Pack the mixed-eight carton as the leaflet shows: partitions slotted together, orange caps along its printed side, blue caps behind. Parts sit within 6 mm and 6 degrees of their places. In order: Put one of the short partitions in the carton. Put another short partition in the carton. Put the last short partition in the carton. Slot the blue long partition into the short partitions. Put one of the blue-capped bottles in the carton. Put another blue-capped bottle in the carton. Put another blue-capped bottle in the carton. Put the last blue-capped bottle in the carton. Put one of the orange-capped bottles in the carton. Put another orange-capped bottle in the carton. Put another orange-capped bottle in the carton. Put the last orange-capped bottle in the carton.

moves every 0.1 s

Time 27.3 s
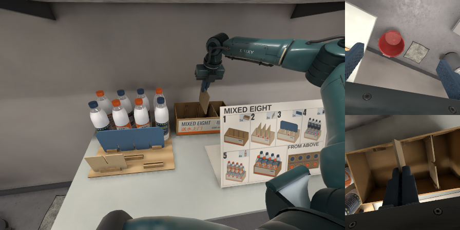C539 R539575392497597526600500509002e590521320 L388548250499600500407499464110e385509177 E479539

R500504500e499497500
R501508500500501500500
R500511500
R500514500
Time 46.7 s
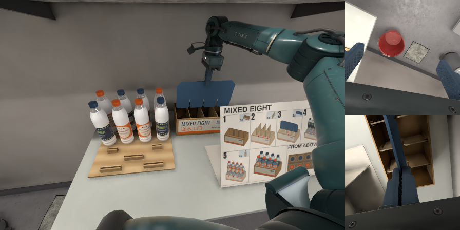C539 R539565387500600500492500600002e581520324 L388547250499600500407499464110e385509177 E479539

R499501500
R499505501
R500509501
R500512501
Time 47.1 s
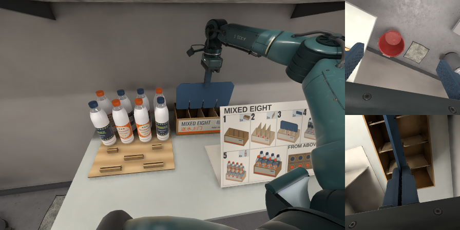C539 R539568387500600500492500600002e581520324 L388547250499600500407499464110e385509177 E479539

R500515501
R500519500
R500524500
R500529500
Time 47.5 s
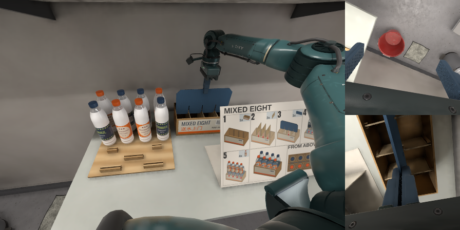C539 R539577387500600500492500600002e582524325 L388547250499600500407499464110e385509177 E479539

R500534500
R500535500
R500534500
R500529500
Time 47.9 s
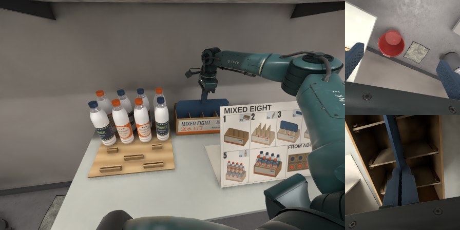C539 R539592387500600499492501600002e583530326 L388547250499600500407499464110e385509177 E479539

R501523500
R500515500
R500509500
R500504500
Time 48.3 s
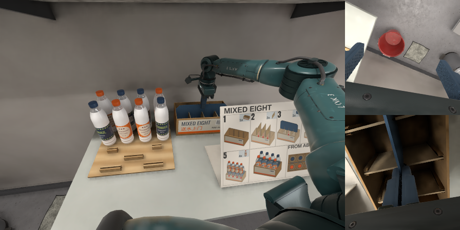C539 R539597387500600500492500600002e583533326 L388547250499600500407499464110e385509177 E479539

R500502500500501500500
hold
hold
R500501500500500500521
R500500500
